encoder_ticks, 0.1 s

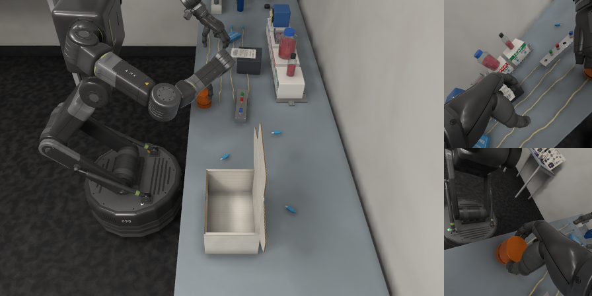R joints 69 29 -75 87 106 -84 -79, 409 -64 63, 0 0 -100, -66 75 0, 61, tips 15 9 124, 24 86 125, 6 85 125, -10 41 66, -21 39 59. L joints 107 51 -112 124 -124 59 -110, 453 152 152, 0 0 -100, -97 26 0, 70, tips 15 -4 125, 24 -89 126, 6 -89 125, -10 -40 66, -21 -39 59. Torso joints 290. Base. Camera 476 -1303 1018, 1 69 -72, 100 0 0
2834,2382,1194,3032,3252,1096,1149,61,15,9,124,24,86,125,6,85,125,-10,41,66,-21,39,59,3268,2625,776,3455,641,2717,799,70,15,-4,125,24,-89,126,6,-89,125,-10,-40,66,-21,-39,59,290,0,0,2048

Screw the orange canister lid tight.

2834,2382,1194,3032,3252,1097,1150,51,15,14,124,24,80,125,6,79,125,-10,41,66,-21,39,59,3268,2625,776,3455,641,2717,799,70,15,-5,124,24,-90,126,6,-89,125,-10,-40,66,-21,-39,59,290,0,0,2048
